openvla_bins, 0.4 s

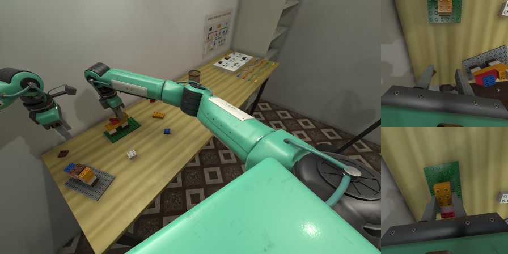R -340 -52 679, -1 67 74, 73 51 -46, 31. L -475 19 547, 0 69 73, 59 58 -55, 48. Base. Camera 548, 0 -68 -73

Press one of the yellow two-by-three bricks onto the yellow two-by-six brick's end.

128 128 128 128 128 128 110 128 128 128 128 128 128 110 128 128 128
